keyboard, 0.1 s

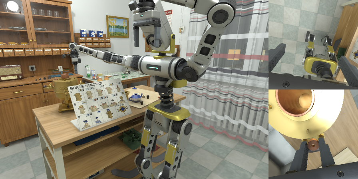R -486 212 1314, 0 100 0, -33 0 94, 23. L 49 -4 689, 0 100 0, -62 0 78, 110. Base. Camera 524, 0 27 96, 100 1 0

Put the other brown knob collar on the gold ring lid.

R> a5 f3 s4 x23
